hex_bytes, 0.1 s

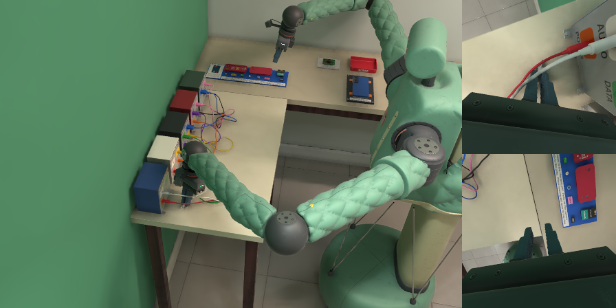R 208 1166 1872, -26 97 5, 19 0 98, 23. L -150 1351 1199, -18 96 -20, -74 0 67, 7. Base. Camera 1366, 1 68 73, 100 -1 0

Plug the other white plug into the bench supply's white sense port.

800800800800800800CAA79881977B7CD8058C1FFF800800800
